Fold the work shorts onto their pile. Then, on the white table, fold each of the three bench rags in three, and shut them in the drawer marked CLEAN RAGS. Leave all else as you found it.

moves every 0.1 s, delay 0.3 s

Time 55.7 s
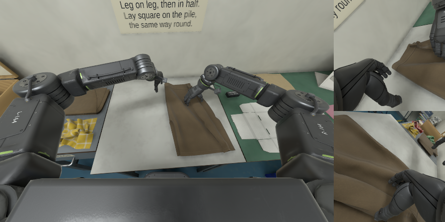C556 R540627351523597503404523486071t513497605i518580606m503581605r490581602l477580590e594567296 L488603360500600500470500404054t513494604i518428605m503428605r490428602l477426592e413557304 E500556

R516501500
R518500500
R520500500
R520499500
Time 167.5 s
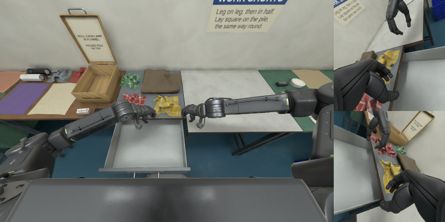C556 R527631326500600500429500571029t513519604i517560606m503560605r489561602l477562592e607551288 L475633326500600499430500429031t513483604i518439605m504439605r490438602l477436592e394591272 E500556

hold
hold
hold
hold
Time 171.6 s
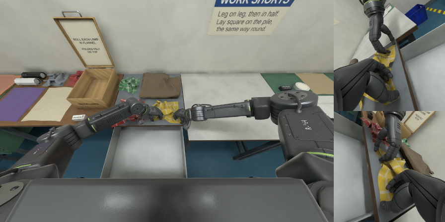C556 R517652334500600500429500571029t512518604i517560606m503560605r489561602l477562592e594567297 L483652337500600500406500466032t513483604i518439605m503439605r489439602l477436592e406594282 E500556

Lr500499500
hold
Lm500498501
Rt501503500i500497500m500497500r500496500l500497500 Lt500497500i500502500m500502501r500502500l500502500
Rt500505500i500495500m500495500r500494500l500495500 Lt500494500i500505500m500504500r500505500l500504500
Ri500495500m500495500l500495500 L499502499m500505500
Rt500504500i500495500m500495500r500494500l500495500 Lt500494500i500505500m500505500r500505500l500505500
R500502500t500504500i500495500m500495500r500494500l500495500 Lt500494499i500505500m500504500r500505500l500505500
Rt500504500i500495500m500495500r500494500l500495500 Lt500494499i500505500m500505500r500505500l500505500
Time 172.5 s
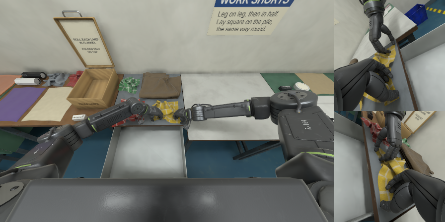C556 R517652335500600500429500571024t512521604i518557605m503557605r489556602l477559592e594567297 L483652337500600500406500466026t512480605i518442605m503442605r489441602l477439592e406594282 E500556

Rt500504500i500495500m500495500r500494500l500495500 Lt501495500i500505500m500504500r500505500l500506500
R501502499t500505500i500495500m500495500r500494500l500495500 Li500505500m500504500r500505500l500506500
Rt500505500i500495500m500495500r500494500l500495500 L500502499t501496500i500505500m500504500r500505500l500506500
Rt500505500i500495500m500495500r500494499l500495500 Lt500495500i500505500m500504501r500505500l500506500
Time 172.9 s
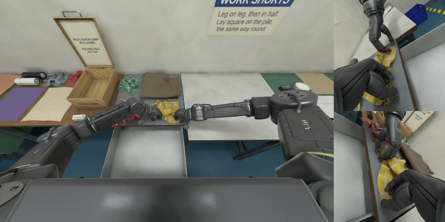C556 R517652335500600500429500571014t512524604i518551605m503551605r489549603l477553592e593567297 L483652337500600500406500466014t512474604i518447605m503448605r489447602l477444592e406594282 E500556

Rt501505500i500494500m500495500r500494499l500494500 Lt500495500i500505500m500504501r500505500l500506500
Rt501505500i500494499m500495500r500495500l500494500 Lt500495500i500505500m500504500r500505500l500506500
Rt501506500i500494499m500494500l501494500 Lt501494500i500506499m500505500r500505500l500506500
Rt500506500i500495499m500495500 Lt501494500i500506499m500505500r501506500l500506499
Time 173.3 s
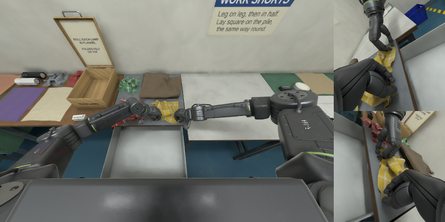C556 R517652334500600500429500570004t512529605i518545606m503545606r489542602l476546592e594567297 L483652337500600500406500466005t512471605i518453606m503453605r489452602l477452592e406594282 E500556

Rt500506500 Lt501493499m500505500r501506500
Rt500508499 Lt501492499i500504499m500505500
R500502500t501513496i499496498m500497498 L500502499t502480492i498508496m501505497
Rt504527487i498487494m501492496 Lt505464481i497517491m501509494
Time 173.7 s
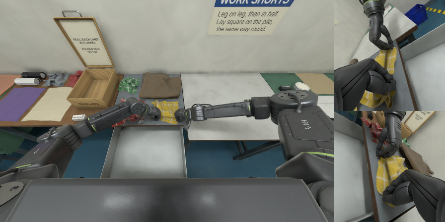C556 R517652334500600500429500570000t512533605i518540605m503539606r489538603l477540592e594567297 L483652337500600500406500466000t512467606i518459605m503458606r489458603l476459592e406594282 E500556

Rt507539474i496479488m502488492 Lt507453469i496524486m502513492
Rt508540470i497476486m502487492
Rt508536472 L500501499t508459471
R501501499t508533474 L500502499t508463473i496523486
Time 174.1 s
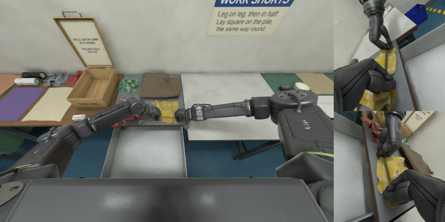C556 R517652334500600500429500570000t511539604i517542605m503538605r489538602l477540592e593567297 L483652337500600500406500466000t512461604i518458605m505461604r490462602l477460591e406594282 E500556

Rt508531475
hold
Lt508468476
L499502499t508473479m501505497
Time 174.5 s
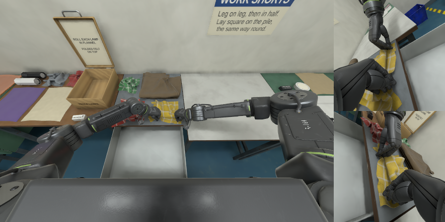C556 R517652334500600500429500570000t512545601i518540605m503538605r489538602l477540592e593567297 L483652336500600500406500466000t511453602i518461605m503463604r490462602l477460591e406594282 E500556

Rt507530476
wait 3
L500503499
hold
hold
L499502499
hold
hold
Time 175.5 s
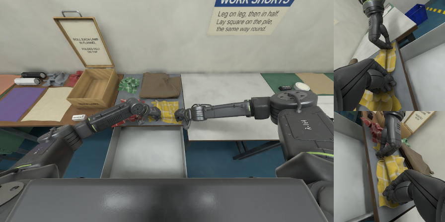C556 R517652334500600500429500570000t512546601i518540605m503537605r489538602l477540592e593567297 L483652337500600500406500466000t511447599i518463603m504467601r490463601l477460591e406594282 E500556

hold
hold
hold
L499503498
hold
hold
L499502499
hold
hold
hold
L499503499
hold
hold
L499502499
hold
hold
hold
hold
hold
L499503498
hold
hold
L499502499
hold
hold
hold
hold
L499503499
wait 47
R500501498 L499502497
R499502497 L499502495
R499501495 L498502492
R498501493m502489493 L498502489
R498501491 L498501487
R497501490 L497501487i497520488
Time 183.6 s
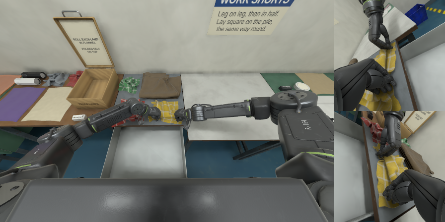C556 R517652334500600500429500571000t512546601i518540605m503537605r489538602l477540592e594567297 L483652336500600500406500466000t511447599i518463603m504467601r490463601l477460591e406594281 E500556

R497501489 L497501486
R497501490m502489493 L498502486
R497501490 L498502486m501506497
R497501490t508528478 L498502486i496522486
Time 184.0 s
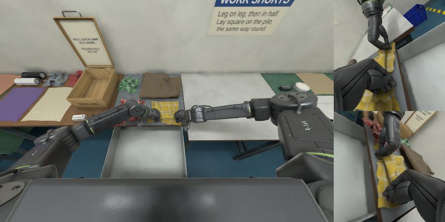C556 R516652332500600500429500570000t511547600i518539604m503537605r489538602l477540592e594568296 L482652333500600500406500466000t511447599i518462604m504467601r490463601l477460591e404595279 E500556

R497501490 L497502485
R497501490 L497501485
R497501490t507528478 L497501487i496520487
R497501492 L498501489
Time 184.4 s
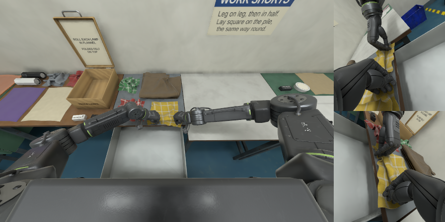C556 R516652329500600500429500571000t512548600i518538604m503536604r489538602l477540592e595570295 L481652329500600500406500466000t511447599i518462604m504467602r490463602l477460591e402595277 E500556

hold
R499500497
Rt507526479
L500501498
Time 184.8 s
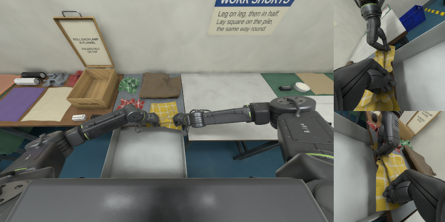C556 R515652326500600500429500571000t511549599i518538604m504532602r489538602l477540592e595571295 L481652325500600500406500466000t511446599i518463603m504467602r490463601l477460591e400595275 E500556

hold
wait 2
Ri497480488
hold
hold
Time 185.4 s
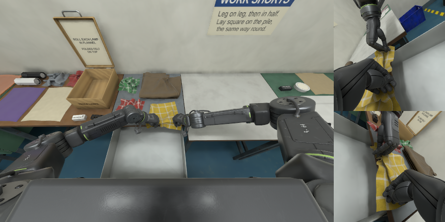C556 R514652326500600500429500571000t511549599i518538604m504532602r489538602l477540592e595571294 L481652325500600500406500466000t511446599i518463603m504467602r490464601l477460591e400595275 E500556

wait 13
R500499499 L500501495
R500497499 L500499492
R500492499 L500494491
R500486498 L500487493
R500482497 L499482496
R500481497 L500480497
R500486497 L500485498
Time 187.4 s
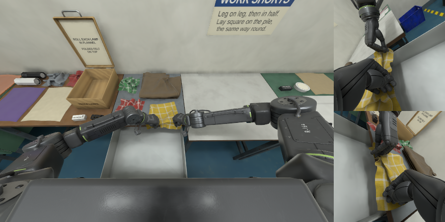C556 R514650326500600500429500570000t511549599i518538604m504532602r489538602l477540592e595570294 L481651322500600500406500466000t511446599i518463603m504467602r490462602l477460591e399594274 E500556

Rt502502500i499496497m499506501r500503500l500502500
Rt502499502i500497498m499507502r500504500l500504500 L500496499
Ri500497497m499507502 Lt502516506i500495502m499491503r500496500l500498500
R500499499t501500501i500496498 Lt502517506l500496500
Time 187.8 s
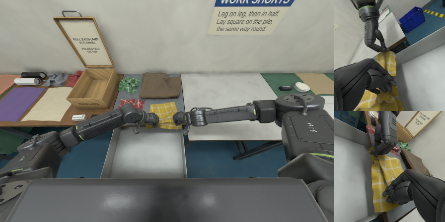C556 R514646325500600500429500571000t511549599i518538604m504532601r489538602l477540592e597567294 L481646322500600500406500466000t511446598i518463603m504467602r490462602l477460591e397593275 E500556

Rt500495502i500498499m499506503 Lt502514505i499498501
Rt499491503i500501500m499506503 Lt503500499i498507497m500496502
Rm499506503 Lt502501501i499506497m499495503
Rt498492503 Lt501505504i501503497m499494503
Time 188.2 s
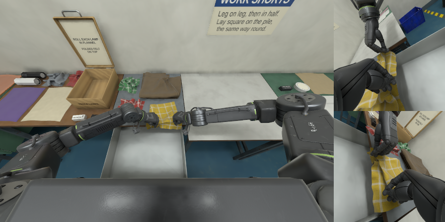C556 R514645325500600500429500571000t512548601i520541604m504536601r489542602l477543592e597567294 L481646322500600500406500466000t511450600i518459605m504466601r490458602l477457591e397593275 E500556

Ri500499500 Lt501508505i501500498m499493503
Lt500513505i501497499m498492503
Rt498492502i501499500 L501499499t499515505i501496500m498492503
Li501497500
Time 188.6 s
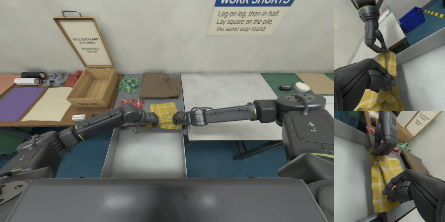C556 R514645325500600500429500571000t512548601i520542604m504536601r489542602l477544592e597567294 L481646322500600500406500466000t511449600i519461603m504465601r490458602l477456591e397593275 E500556

Rt497492502i500499500 Lt499513504
Rt497493502 Lt499511504i501498501m499494503
Lt498511504
Lt498510504i502498501
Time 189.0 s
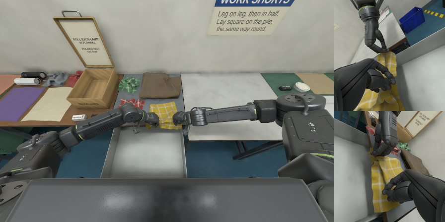C556 R514645325500600500429500571000t513547601i521541604m504536601r489542602l477544592e597567294 L481646322500600500406500466000t512451601i519460601m503463601r490458602l477456591e397593275 E500556

R501500498501501500500t496491503i501501501m499507503r500502500l499502500 L499500498501499499500t497512504i502500500m499493503r499498500l500498501
R501500495503502502500t496482504i501509503m498514504r500508500l499506501 L497500496502497497500t497521505i502491502m498486503r499491501l499491502
R502500492505505504500t496470504i502519502m499526504r500517501l499516501 L495500494504493495500t496532505i502478502m499476503r499482501l499483501
R503500488508508506500t496469504i501523501m498528504r500520500l500518500 L492500492506489492500t496534504i501475501m499476501r500480500l500483500
R504500485511510507500t498476501i499519500m501516501r500513500 L491500490508486489500t499523501i500482500m500483500r501487499
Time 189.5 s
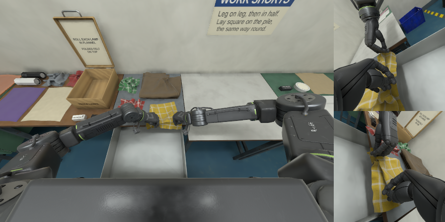C556 R515646325500600500429500571000t513546601i521542605m504536601r489543602l477545592e597568294 L481646322500600500406500465000t513452602i521461602m503461602r489457602l477455592e397593274 E500556

R504500483512511508500i498510499m501509500r500509499l501508499 L490500489509485488500i499491500m501492500r501492499l501492499
R504500484513511508500t501495500i498503499l501506499 L490500488509485488500t502504499i498497501l501495499
R504500485513511509500t502499500i498500499m500503500e509526473 L491500488509484488500t502501499i498499501m501499501
R503500485513512509500e507525474 L491500489510484487500i498500501
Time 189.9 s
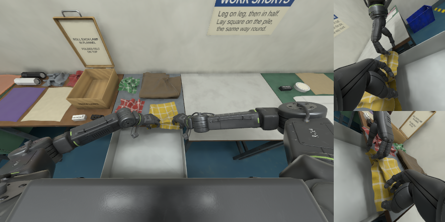C556 R515646322494599509436489576036t509515604i522565607m503562605r489562603l476563592e602575286 L479646320509599507412511455037t509485607i522436603m502436604r489437602l476437593e392594265 E500556

R503500486513512509500i498500500e505524475 L491501490510484487500i498501501l500499500
R503500487514512509500t501500500e502524476 L492501491510484487500t501500499
R502500488514511509500 L492501491509484488500
R502501489514511508500t501500500 L493501492510484488500
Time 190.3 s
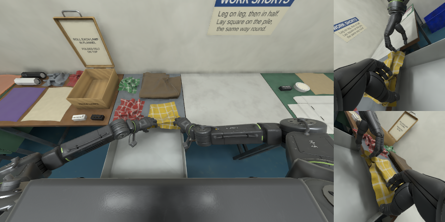C556 R516646318487596524448473581040t511513604i520566606m503566605r489566602l477567592e604583278 L476645317520596520423528442041t511487605i520434605m503434605r490434602l477433592e389597252 E500556

R502501490513511508500 L493501493510484489500i499500500
R502502491513511507500 L493503494511484490500t501500500
R501503492514511506500i499499499 L494504494512483492500
R501504492514511505500 L494506494513483493500
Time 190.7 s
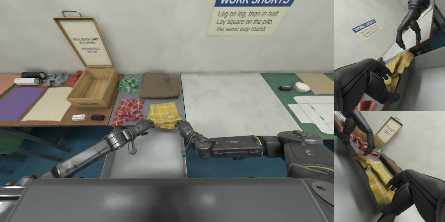C556 R517646315483590540461456581041t512513604i518566606m503566605r489566602l477568592e604591271 L474645316529590533439544434040t512487605i519435605m503434605r490434602l477432592e393604235 E500556

R501505493515511504500e486525481 L495507494513483494500
R501507493515511504500e485527476 L495509495513482494500
R500509494514511503500e483528473 L496510495513482494500
R500510494514511503500e481528471 L496512495513482495500
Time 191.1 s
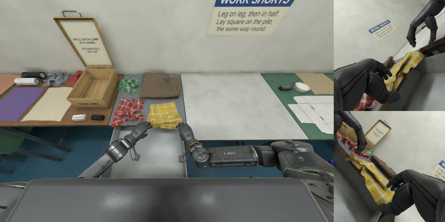C556 R517646313483582555474442578040t512513604i518565605m503566605r489566602l477568592e601598266 L472646315530581550457558431040t512487605i518435605m503434605r490434602l477432592e408611216 E500556

R500511494514512503500e479527471 L497513495513482495500
R501511495513511503500e479524474 L498512496512484495500
R500509496511509503500e482519479 L499510497510487496500
R500506498508506502500e487513485 L499507498507490497500
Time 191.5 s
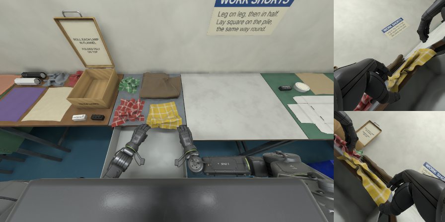C556 R517649312488571569485430570040t512513604i517565605m503566605r489566602l477568592e595607258 L471649314524571566474570434040t513487605i518435605m503434605r490434602l477432592e430615203 E500556

hold
L499502499502497499500
R499500499
hold
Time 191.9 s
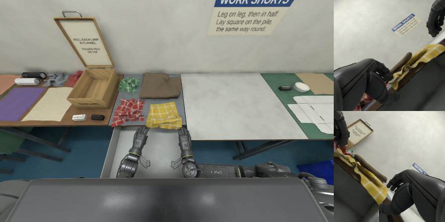C556 R518651312492562578494422562040t512513604i517565605m503566605r489566602l477568592e590612252 L470652314517563576486578439040t513487605i518435605m503434605r490434602l477432592e445615200 E500556

hold
hold
hold
R500500500t501498500i500503500m500502500r500503500l500503500
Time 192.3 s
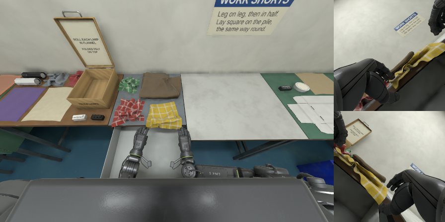C556 R517652312493562578494421561040t512513604i517565605m503566605r489566602l477568592e590612252 L470652314516562577488579440040t513487605i518435605m503434605r490434602l477432592e446615200 E500556

R499500502t501494500i500507500m500506500r500507500l500505500 L501500500
R499500504499501500500e498502497 L503500500
R499500506499502500500e496503496 L504500500500499500500
R499500507499502500500t500498500l500501500e496504495 L504500501
R499501507499502500500l500501500e496504495 L504500501500498500500
R499501507498502500500e495504495 L504500501
R499501507498502500500l500501500e495504495 L505500501500498500500
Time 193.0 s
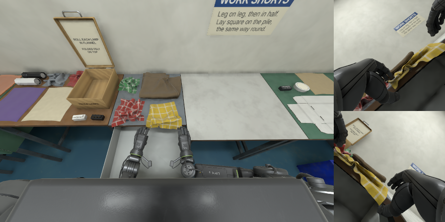C556 R517652313494562578495422562052t513507604i517572605m503572605r489572602l477573592e589613251 L470652314516562577488579440040t513487605i518435605m503434605r490434602l477432592e447615200 E500556

R499501507498502500500e495503496 L505500501
R498501507499502500500e494504497 L504500502
R498502507499502500500e494503498 L504501502500499500500
R499502507499502500500e494503498 L504501503500498500500
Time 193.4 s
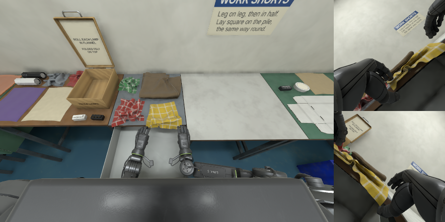C556 R517652315495564577497423564053t513507604i517572605m503572605r489573602l477574592e588614249 L472653314514562577489579439040t513487605i518435605m503434605r490434602l477432592e450615200 E500556

R499502507498502500500e495503498 L504501503e506501503
R499502507498502500500e494503498 L504500503500498500500e505501503
R499503506498502500500e494504498 L504500503e503502503
R499503506499502499500e494503499 L503500503500499500500e504501503
